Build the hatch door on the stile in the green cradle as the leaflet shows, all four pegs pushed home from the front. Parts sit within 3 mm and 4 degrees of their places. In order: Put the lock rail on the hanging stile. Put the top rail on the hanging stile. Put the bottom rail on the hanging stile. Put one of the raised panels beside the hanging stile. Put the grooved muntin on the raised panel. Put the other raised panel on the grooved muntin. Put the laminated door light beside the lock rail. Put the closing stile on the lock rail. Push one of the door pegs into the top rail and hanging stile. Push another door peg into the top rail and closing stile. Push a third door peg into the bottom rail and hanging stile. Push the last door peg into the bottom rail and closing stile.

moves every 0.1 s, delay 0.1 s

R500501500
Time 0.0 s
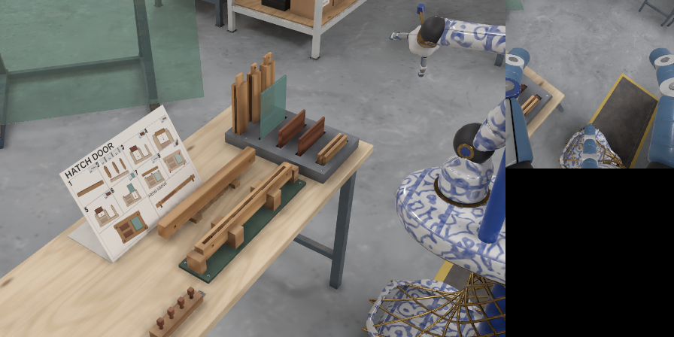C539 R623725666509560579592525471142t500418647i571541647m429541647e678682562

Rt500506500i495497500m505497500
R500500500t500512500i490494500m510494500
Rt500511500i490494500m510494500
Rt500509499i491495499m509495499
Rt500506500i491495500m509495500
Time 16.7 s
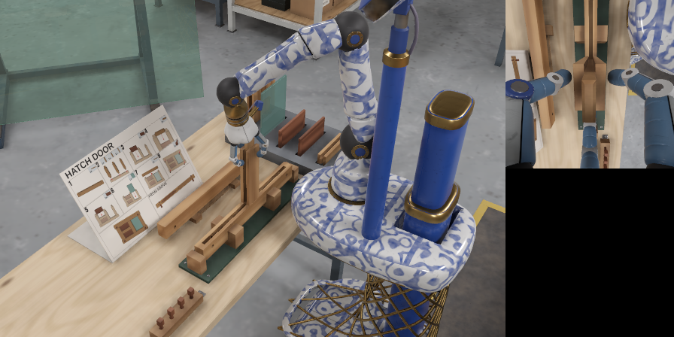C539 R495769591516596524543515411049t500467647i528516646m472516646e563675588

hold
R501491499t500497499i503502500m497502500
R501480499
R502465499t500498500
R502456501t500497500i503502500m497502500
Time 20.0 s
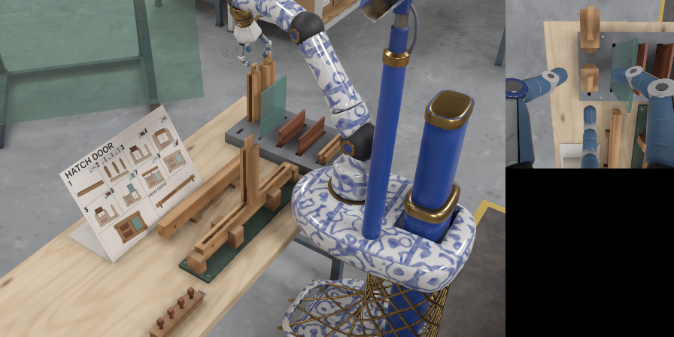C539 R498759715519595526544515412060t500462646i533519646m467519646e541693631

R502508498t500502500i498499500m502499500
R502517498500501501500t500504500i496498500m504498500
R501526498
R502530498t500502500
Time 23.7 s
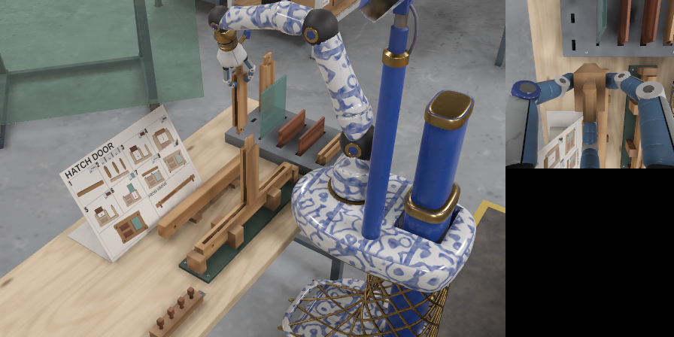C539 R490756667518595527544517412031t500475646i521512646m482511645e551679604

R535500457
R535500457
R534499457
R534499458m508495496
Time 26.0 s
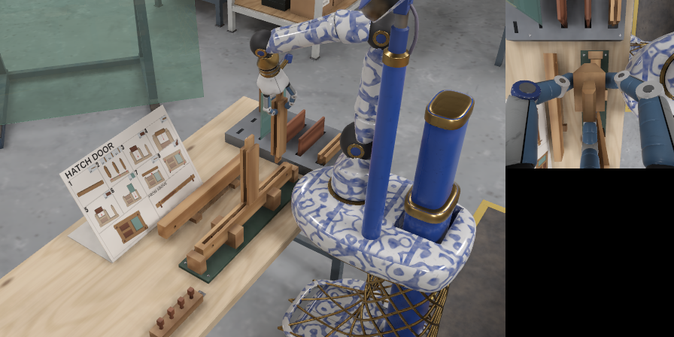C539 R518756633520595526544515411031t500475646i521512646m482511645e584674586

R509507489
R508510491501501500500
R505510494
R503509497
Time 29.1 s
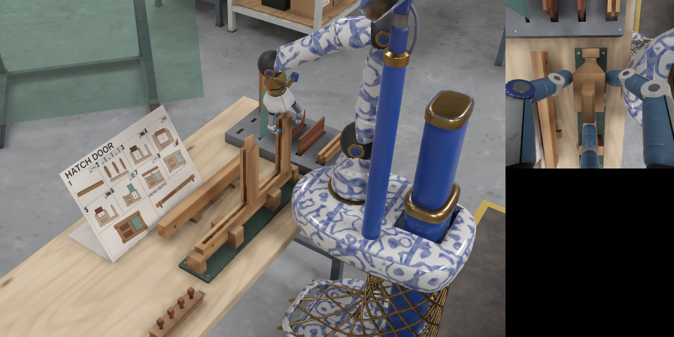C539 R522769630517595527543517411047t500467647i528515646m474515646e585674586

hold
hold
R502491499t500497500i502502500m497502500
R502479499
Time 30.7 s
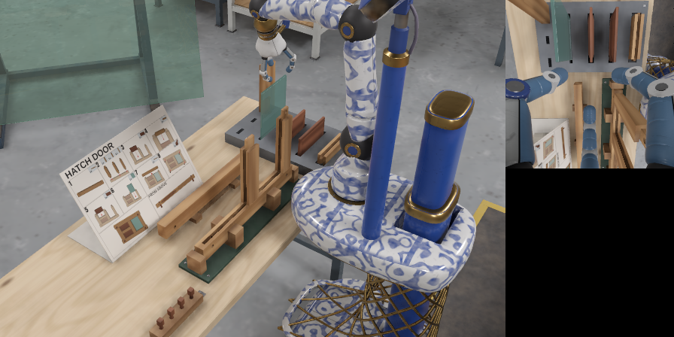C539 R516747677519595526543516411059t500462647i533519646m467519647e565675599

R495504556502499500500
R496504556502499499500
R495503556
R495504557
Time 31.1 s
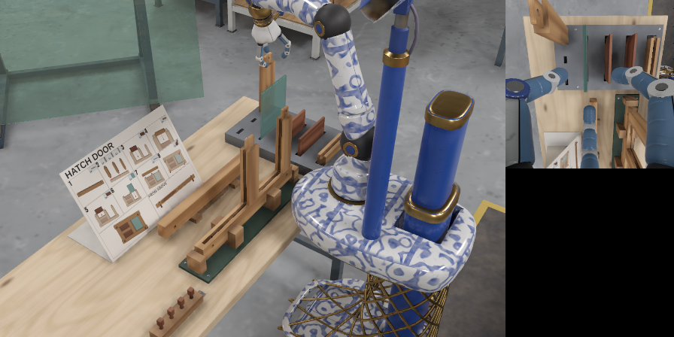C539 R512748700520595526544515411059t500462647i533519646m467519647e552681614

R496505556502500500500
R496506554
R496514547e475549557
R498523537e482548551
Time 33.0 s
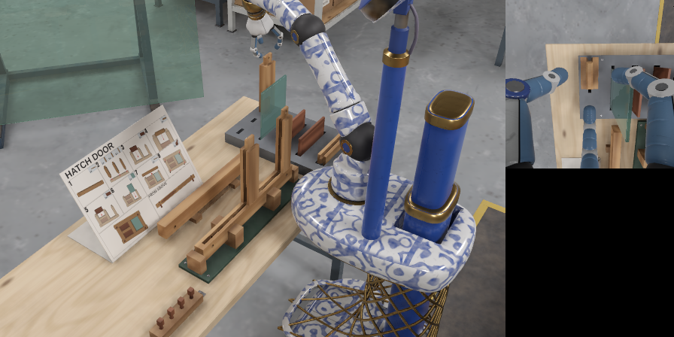C539 R509759730520594527544517412059t500462647i533519646m467519647e542699639

R503526498t500507498i492496498m508496498
R502531499t500501500i499500500m501500500
R502532499t500504500i495497499m505497499
R502530499t500499501i501500501m499500501
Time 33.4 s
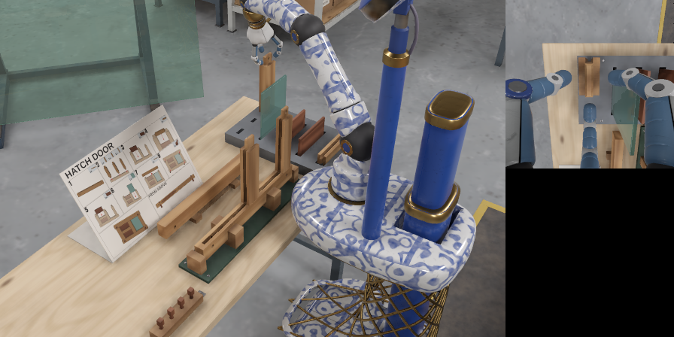C539 R509770730520594528544517412050t500467646i528517646m472517646e542700639

R502525498m499500501
R502518498t500502501i499500501m501500501
R502510498t500505500i496498500m504498500
Rt500505500
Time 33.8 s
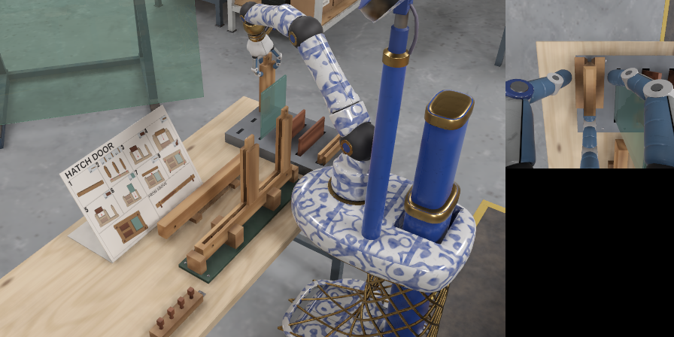C539 R509779730520594528544517412048t500468647i528516647m472516647e541701640

R501502498t500506500i496497500m504497500
Rt500505500i496497500m504498500
R502502499t500505500i496498500m504498500
Rt500502500i499500500m501499500
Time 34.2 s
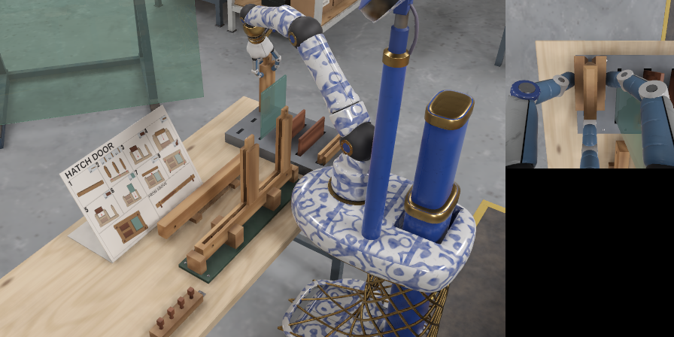C539 R509780730520594528544517412037t500475647i523514647m477514647e541701640

Rt500506497i494496497m506496497
R502502498t500510496i488492495m512493495
Rt500513495i485490493m515491493
R502501499t500512495m513492494
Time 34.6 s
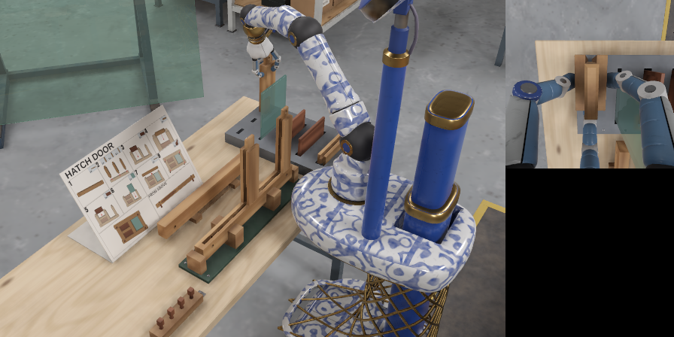C539 R509781730520594528544517412032t500476646i522513646m480512646e541701640

hold
Rm511494495
R502499498i487490493
R502491498
R502480498
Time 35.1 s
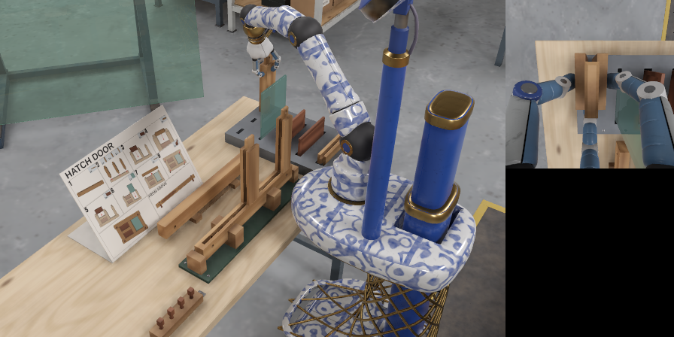C539 R509780730520594528544517412032t500477646i521514646m480512645e541701640

R502465497
R500455494
R493454483i487488493
R484461472
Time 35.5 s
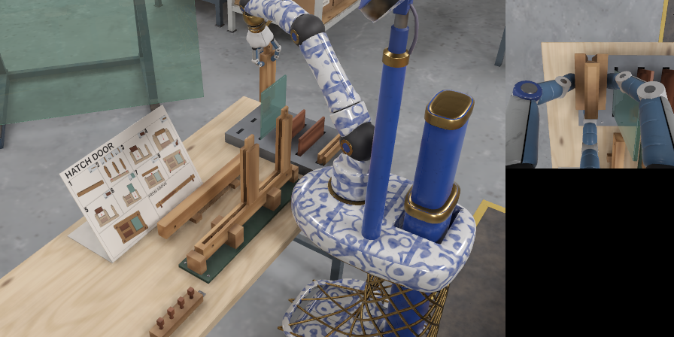C539 R508765729519594528544517412032t500477646i521514646m480512645e543697637

R476477462
R472491456
R470498453
R469499452
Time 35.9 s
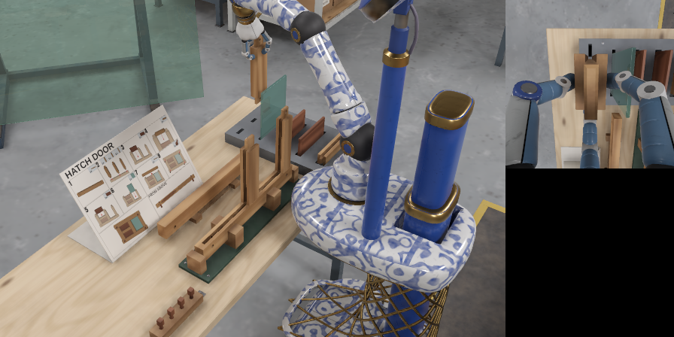C539 R497756713520594528544517412031t500477646i522513646m481512645e540691627

R469500453
R469501453
R471500452i488487493m509494496
R474500450
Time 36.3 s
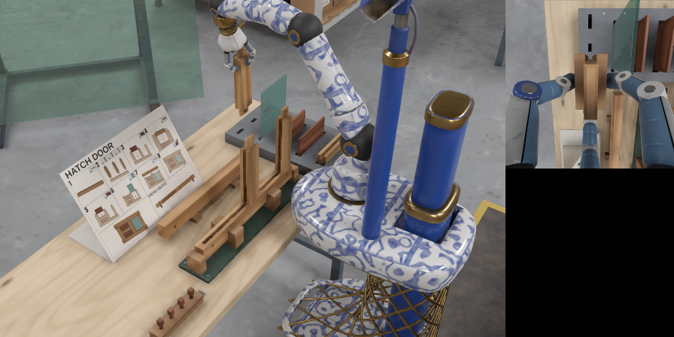C539 R483756693520594529544517412031t500477646i522513646m481511645e537689618

R479500448e479508487
R484500446e482506485
R487500445
R488500445
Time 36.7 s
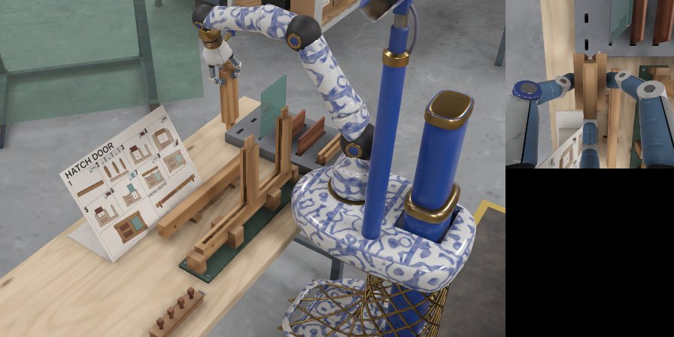C539 R474756671520594529544517412031t500476646i522512646m481511645e537686608

R489500445
R490500444
R489500444m508495497
R489500445
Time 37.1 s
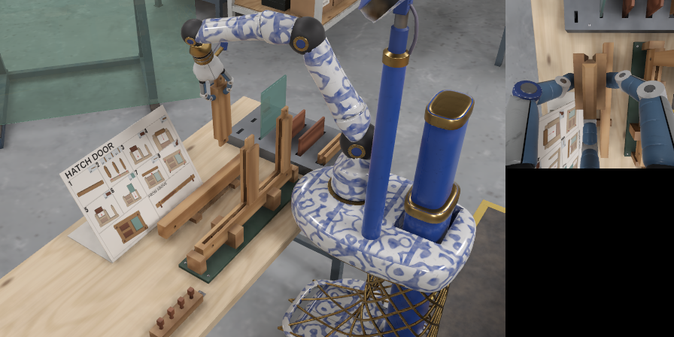C539 R469757647520594529545518412031t500476646i522512646m481511645e538684600

R489500445
R489500444
R489500444
R489501444
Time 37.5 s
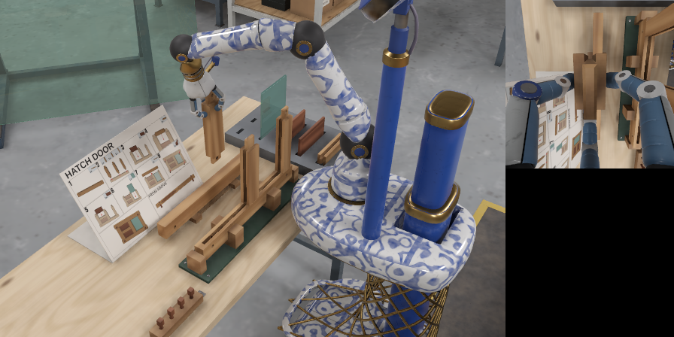C539 R464756624520594529545517412031t500476646i522512646m481511645e536684593

R489501444499500501500
R490500444i487487492m507495497
R491500445
R492500444500500500500
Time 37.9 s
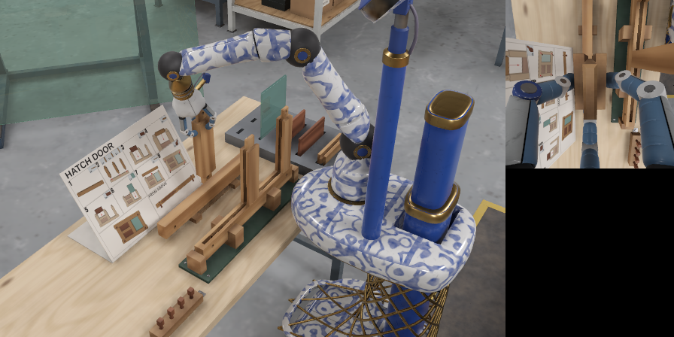C539 R459757601520594528544517412031t500476646i522512646m481511645e532687587

R495501444
R499501443e475520479
R503501444e478520478
R505501444e479520479
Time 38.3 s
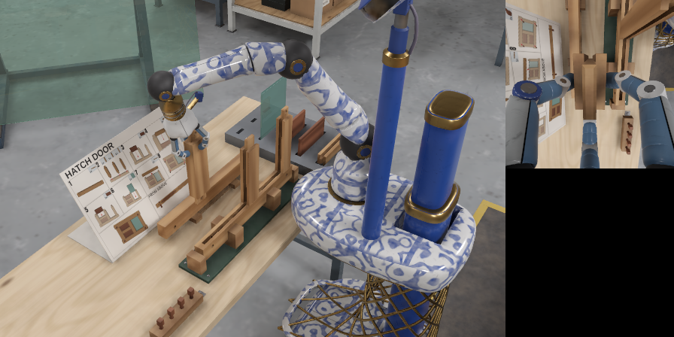C539 R457757577520594529544518412031t500476646i522512646m481511645e527691577

R508500447t501512495i488487493m506496498
R510500452
R509500465
R506501478500501499500
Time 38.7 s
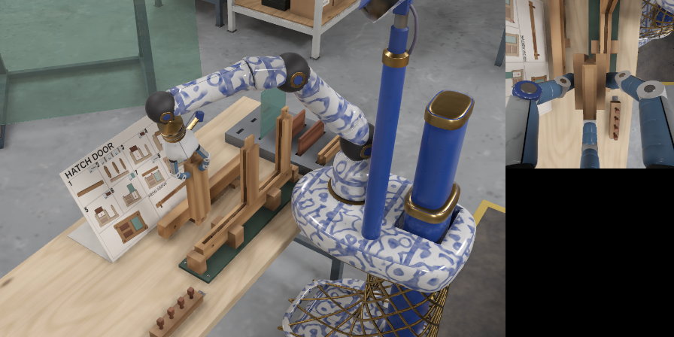C539 R460757556520594529544518412032t500476646i522512646m481511646e526694569

R504501490
R503501496
hold
hold
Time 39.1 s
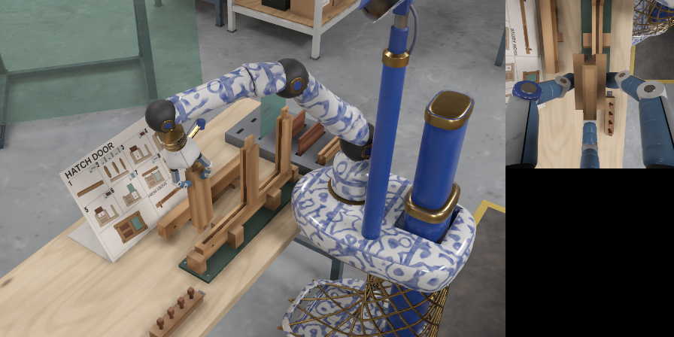C539 R461757552521594529544517412032t500476646i522512646m481511646e525695568

R507502497498500501500
R513505494497500502500
R514507494497500502500
R510509495498500502500
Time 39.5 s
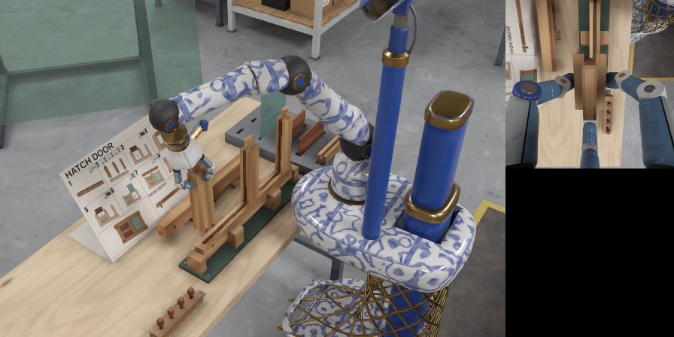C539 R464758550519595526544516411032t500476646i522512646m481511646e529691569

R505509497
R503507499t501512495i488486493m505496498
R502504499
hold
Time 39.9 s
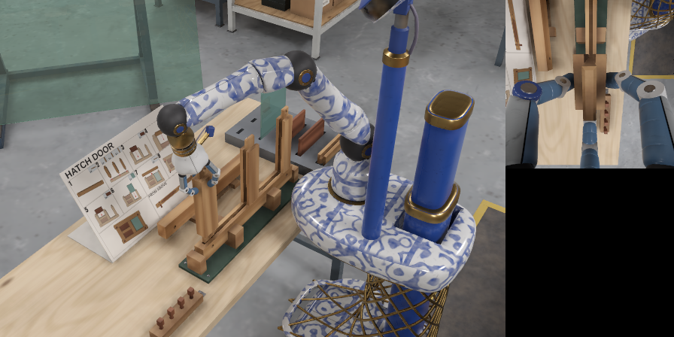C539 R465762550518595525543515411032t500476646i522512646m481511646e530691570

hold
hold
R501501498
R501503496501500501500
R501506496
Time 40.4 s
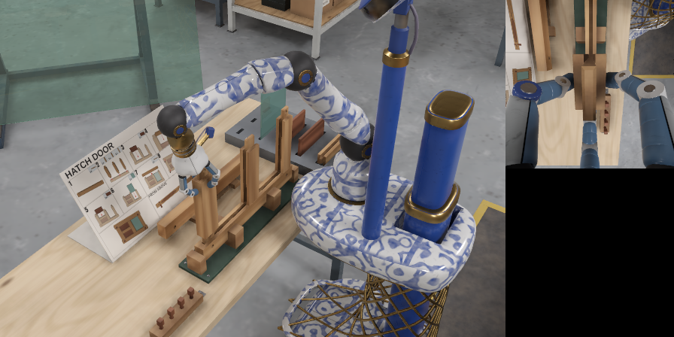C539 R465762549517595525543515411032t500476646i522512646m481511646e530691569

R502509498
R502512500
R502514500
R502512500
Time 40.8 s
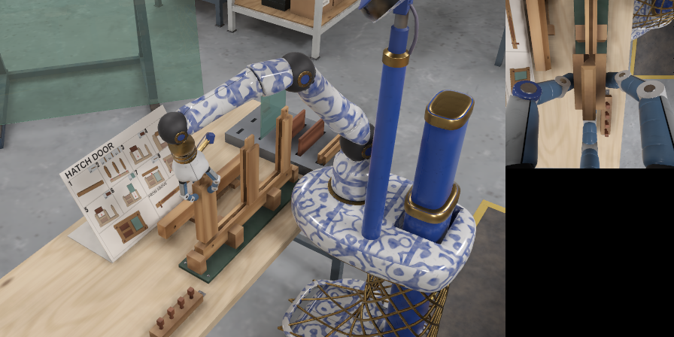C539 R465767549517595525543516411032t500476646i522512646m481511646e529691569

R502509500
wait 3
R501502499t501509496i490491495m503497498
Rt500503499i497497499m501499500
Rt500499500i501500500m499500500
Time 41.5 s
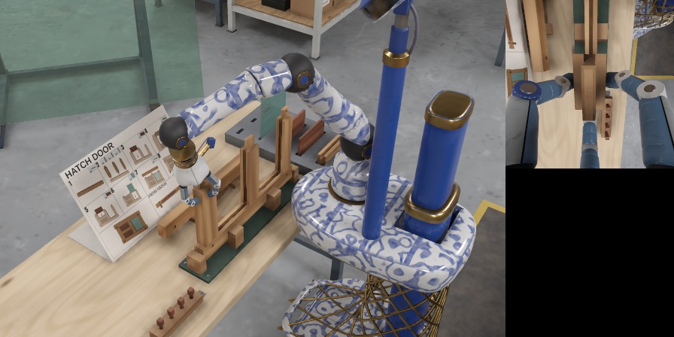C539 R465769549517595525543516411033t500475647i523513646m480511646e529692569

R502501500t500499500i501501500m499501500
Rt500498500i501501500m498501500
Rt500498500i502501500m498502500
Rt500494500i505502500m494504500
Ri506503500m494504501
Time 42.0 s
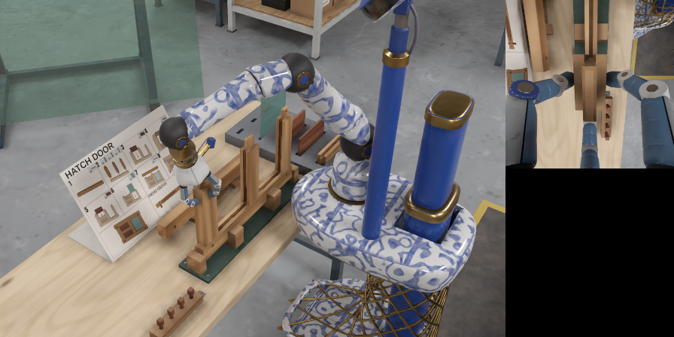C539 R465769549517595525543516411040t500471647i526514646m477513646e529692569

Rt500496500i504502500m494503501
Ri501501500
Rt500499500
hold
hold
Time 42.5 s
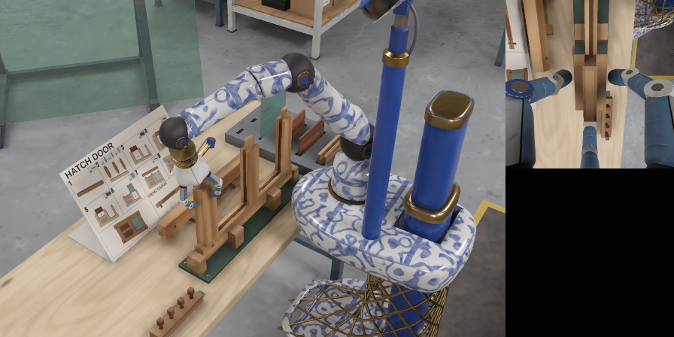C539 R465769549517595525543516411050t500467647i529516646m472516647e529692569

R501492499t500497500i502502500m497502500
R502481499
R502466499i502501500
R503456501500501501500
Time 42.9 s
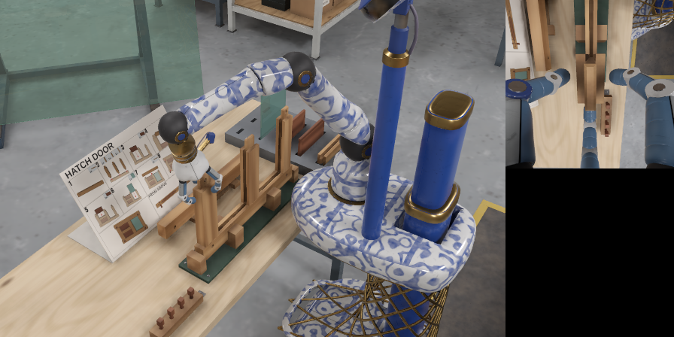C539 R465761549517595525543516411055t500464647i531518646m469518647e530691569

R509456511499506503500
R517461523498513506500
R525475534497519509500
R529489541496523511500
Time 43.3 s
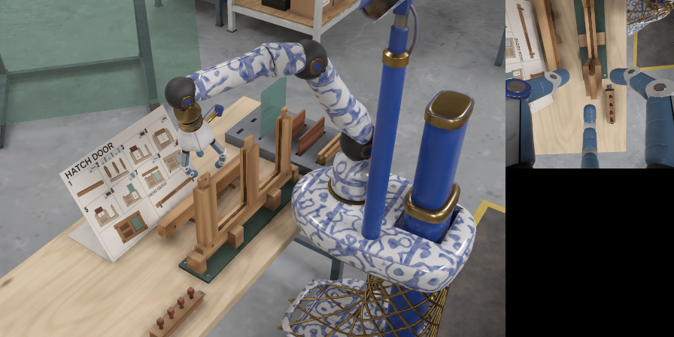C539 R470745558512597520526516405055t500464647i531518646m469518647e542682576

R531497544496525511500
R531498545496525511500
R531498544496524511500
R531497544496524511500
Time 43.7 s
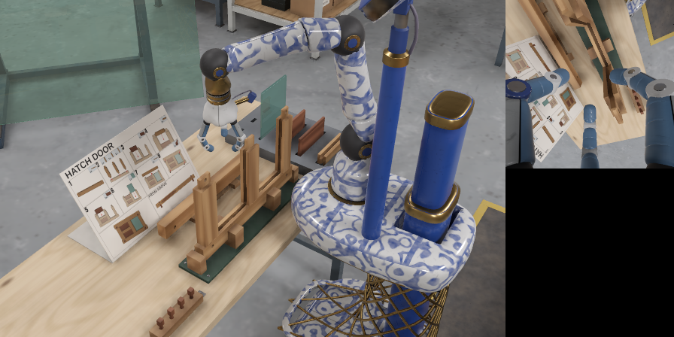C539 R482744577501599511488511401055t500464647i531518646m469518647e566674587

R531498544496525511500
R531498544496526511500
R532499544497526509500
R532499545497525508500e523503505
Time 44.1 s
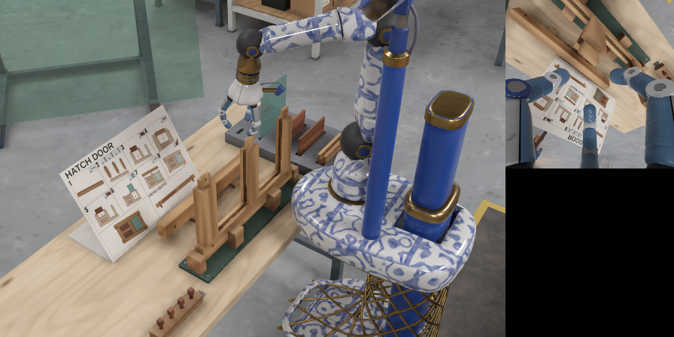C539 R495744596488599507451500413055t500464647i531518646m469518647e589674590

R531499545497526507500e517503504
R532499545497526505500t500503500i498499500m502498500
R532500545497526504500t500503499i497498499m504498499
R531500545497527503500t500507498i491495498m509495497
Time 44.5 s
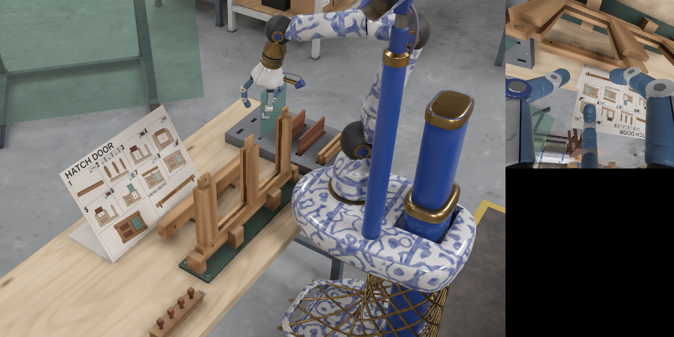C539 R507743616481598507422490438052t500466646i530517646m470517647e604678590

R531500546497527501500t500501500i499500500m502499500
R531501546497527500500t500504499i495497499m505497499
R531501546497527498500t500498501i503502501m496502501
R531501547497527497500t500498501m497502501
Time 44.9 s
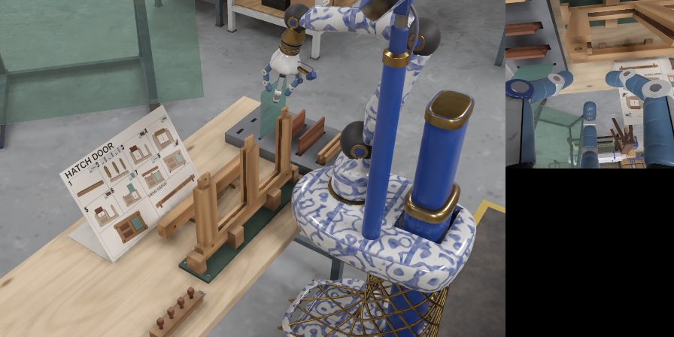C539 R520744636483598509405486474043t500470646i525515645m475514645e606678586

R531501547496527496500
R531502547496527496500
R531503547496527495500
R530506547495526495500
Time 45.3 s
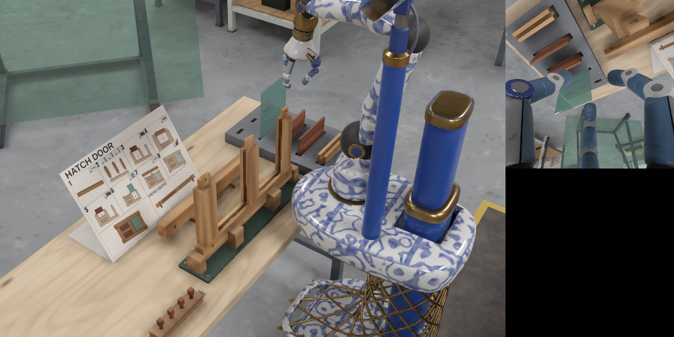C539 R533744656491599506401490514049t500467647i528516646m472517647e596676587

R529514545496525495500
R527522542497524495500
R524532536497521496500
R519541530498517497500
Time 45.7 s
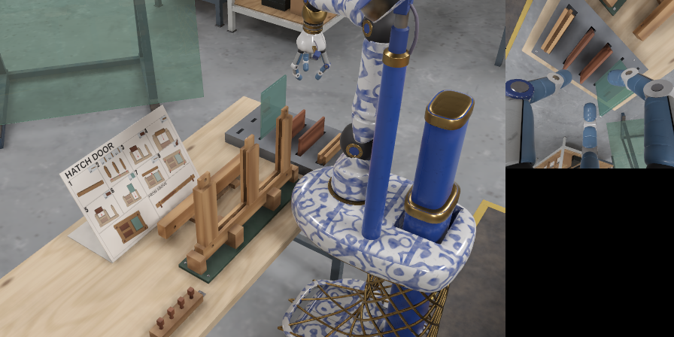C539 R543753674498600501412498547049t500467647i528516646m472517647e579674595

R514549521499511497500
R509553513500507498500
R505555506
R502555502
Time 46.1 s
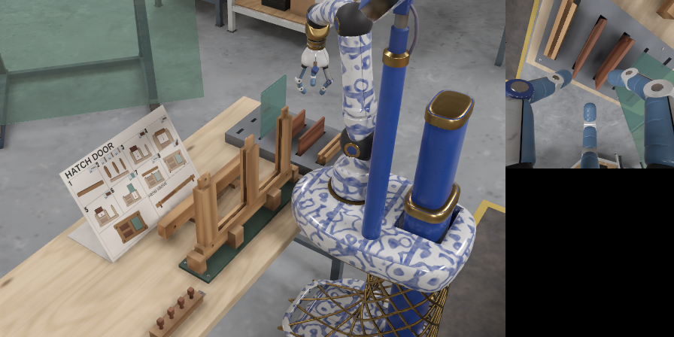C539 R548775680500600499418501558049t500467647i528516646m472517647e565676605

R501553500
R501548500
R501536500e466517526
R501523500e472515520
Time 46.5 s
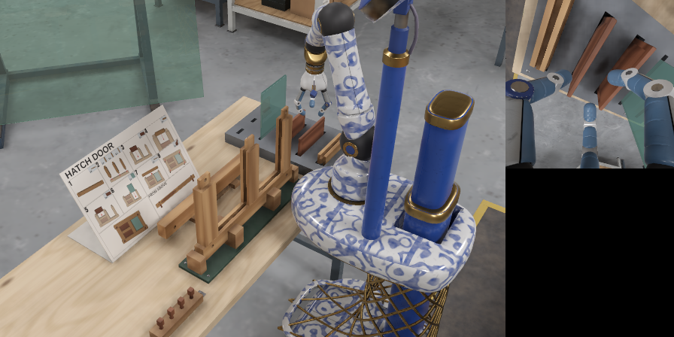C539 R548794680500600499418501558049t500467647i528516646m472517647e555680614

R500512499e480511514
Re486509510
hold
hold
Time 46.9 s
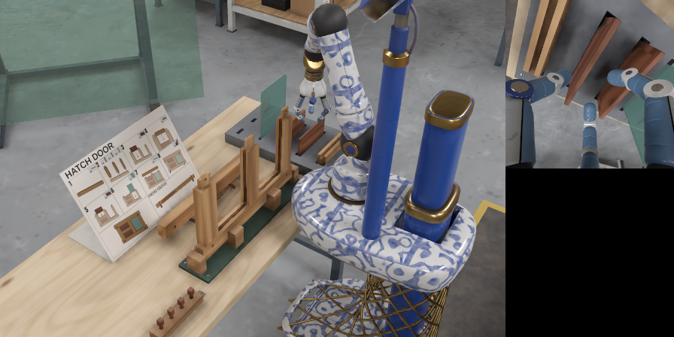C539 R547797680500600499418500557049t500467647i528516646m472517647e554681615

R501506499
R501514499
R501522499
R501527499
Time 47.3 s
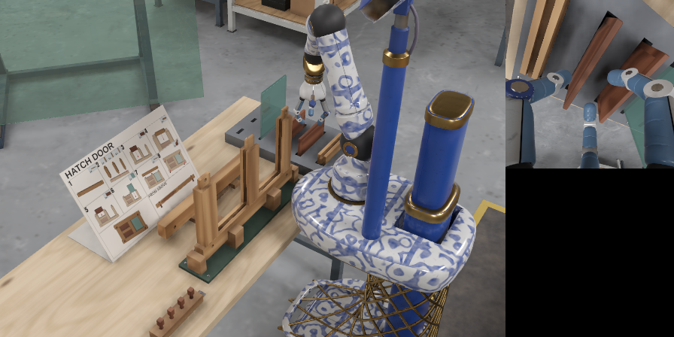C539 R547802680500600499418501557049t500467647i528516646m472517647e551683618

R501527499
R501525499
R501520499
R502515499t500503500i498499500m502498500
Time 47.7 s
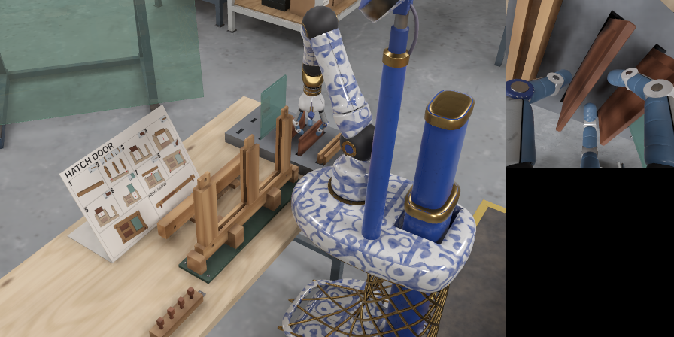C539 R547813680500600499418501557049t500467647i528516646m472517647e548687625

R502509499t500509500i494496500m507496500
Rt500512500i490494500m510494500
R501502499t500505500i491495500m509495500
Rt500505500i496498500m505497500
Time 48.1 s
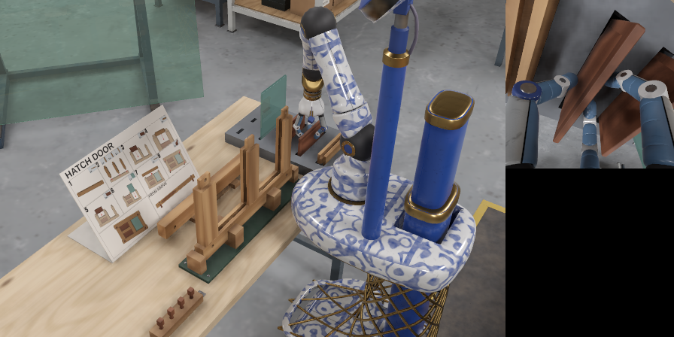C539 R547815680500600499418500557030t500477647i520512646m480512647e548688626

R501502500t500501500i496498500m504497500
Rt500506498i494496498m507496497
R502502500t500517492i481488489m520488488
Rt500526485i472483479m529483478
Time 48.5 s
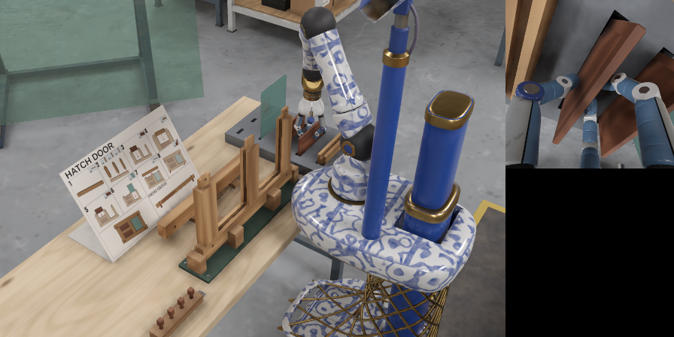C539 R547816680500600499418500557020t500478647i514510645m487510645e548688627

Rt500528484i475483480m524482480
Ri481484484m519483484
Rt500527485
Ri482484485m518484485
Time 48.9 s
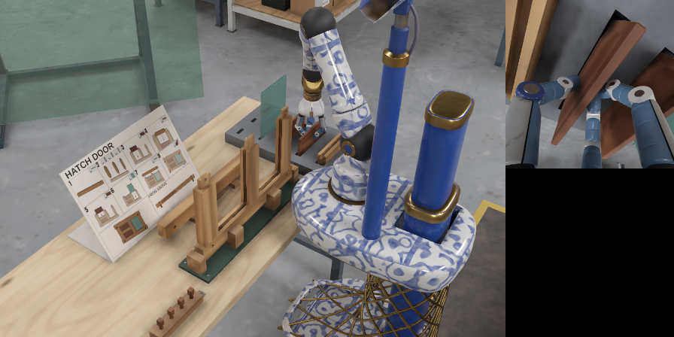C539 R547816680500600499418500557012t500479646i506509641m495509641e548688627

R501499499t500526486m517484485
R501492499i483485486m517484486
R501481499i484485486m516485486
R502466499t500525487i484485487m515485487
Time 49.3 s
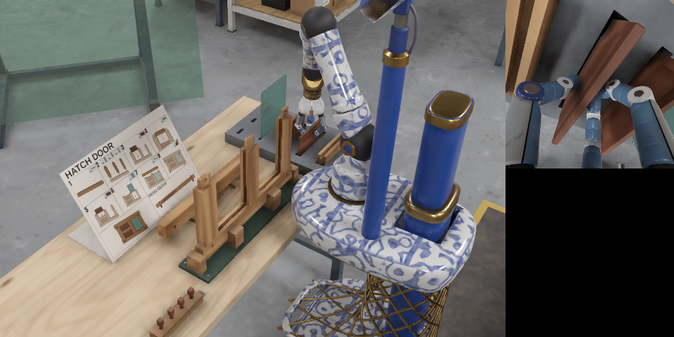C539 R547812680500600499418500557012t500479646i506509642m495509642e549686624

R502454499t500524487i485486487
R502447499t500524488i485486488
R501445499
R501444499
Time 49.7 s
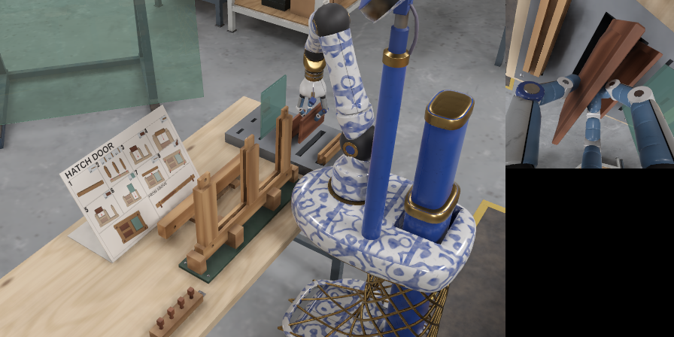C539 R547791680500600500418500557012t500479646i506509642m495509642e557679611

R501444499i486486488m514486488
R502444499t500523488i486486489m513486489
R501444498i487487489
R499444496t500522489
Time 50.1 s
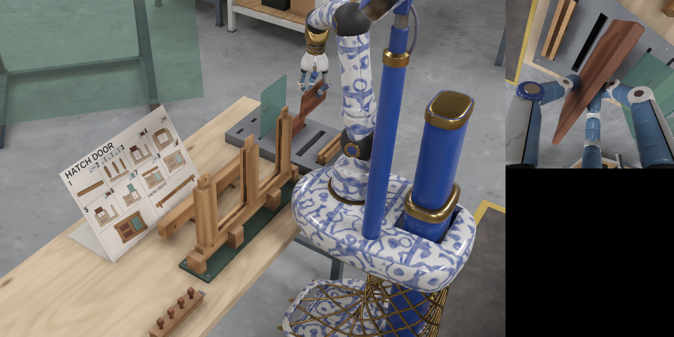C539 R547767680500600500418500557012t500479646i506509642m495509642e569675602

R497444492i487487490m512486490
R492447485
R487451478
R482459470499500500500
